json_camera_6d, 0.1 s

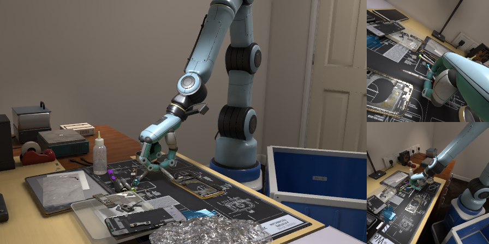R -70 138 968, 1 100 10, -87 5 -49, 0, tips 21 44 127, 22 65 129, 8 53 75, -12 51 67, -26 49 61. Camera 361, 2 -98 -21
{"arm": {"position": [-0.070, 0.138, 0.968], "rotation": [0.496, 0.083, -0.864, -0.868, 0.054, -0.493], "gripper": 0.000, "thumb": [0.021, 0.044, 0.127], "index": [0.022, 0.065, 0.129], "middle": [0.008, 0.053, 0.075], "ring": [-0.012, 0.051, 0.067], "little": [-0.026, 0.049, 0.061]}}

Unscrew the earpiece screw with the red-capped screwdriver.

{"arm": {"position": [-0.072, 0.135, 0.967], "rotation": [0.505, 0.109, -0.856, -0.863, 0.043, -0.504], "gripper": 0.000, "thumb": [0.021, 0.048, 0.126], "index": [0.023, 0.062, 0.127], "middle": [0.008, 0.053, 0.075], "ring": [-0.012, 0.050, 0.067], "little": [-0.025, 0.049, 0.061]}}
